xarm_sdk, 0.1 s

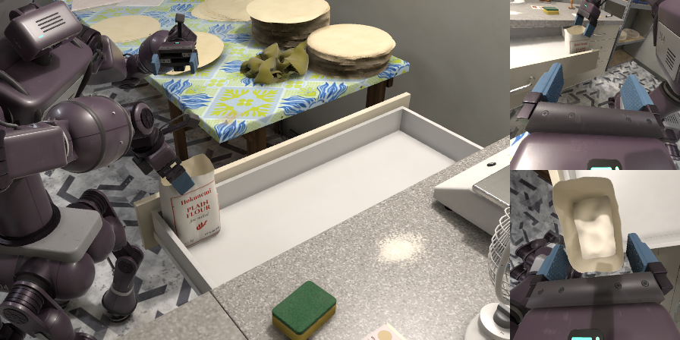R 584 -139 195, 29 29 -91, 70 -71 0, 94. L 460 255 260, 16 -98 -7, -99 -16 -2, 94. Camera 957 -992 858, -18 79 -59, 98 19 -3
right.set_servo_cartesian([583.8, -139.4, 194.5, -180.0, -24.0, 44.7])
right.set_gripper_position(847)
left.set_servo_cartesian([459.9, 254.5, 260.4, -166.3, -85.9, -94.4])
left.set_gripper_position(850)

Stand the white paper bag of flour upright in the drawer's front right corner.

right.set_servo_cartesian([582.0, -140.7, 223.4, -180.2, -24.7, 44.9])
left.set_servo_cartesian([459.4, 254.6, 260.8, -165.4, -85.8, -95.3])
